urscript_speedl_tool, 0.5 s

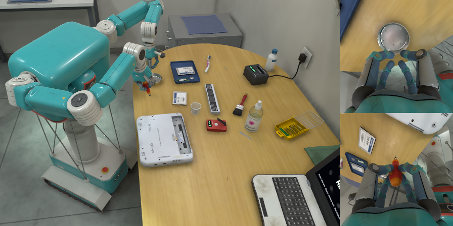R -86 771 973, 16 95 26, -96 9 26, 17, tips 0 -16 122, 14 0 122, 0 14 122, -16 0 122. L -83 837 1212, 0 100 0, 16 0 -99, 22, tips 0 20 122, 15 0 122, 0 -15 122, -15 0 122. Base. Camera 1674, 2 69 72, 100 -3 0

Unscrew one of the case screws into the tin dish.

speedl(in_tool([-0.049, 0.041, 0.020, 0.06, -0.24, 0.52]), a=5) # right
rq_move(251) # right
set_thumb([0.000, 0.000, 0.000]) # right
set_index([0.000, 0.000, 0.000]) # right
set_middle([0.000, 0.000, 0.000]) # right
set_ring([0.000, -0.002, -0.002]) # right
speedl(in_tool([0.000, 0.000, 0.000, 0.00, 0.00, 0.00]), a=5) # left
rq_move(230) # left
set_thumb([0.000, -0.013, -0.001]) # left
set_index([-0.001, 0.000, -0.001]) # left
set_middle([0.000, 0.002, -0.001]) # left
set_ring([0.000, 0.000, -0.001]) # left
set_base([0.000, 0.000, 0.000])
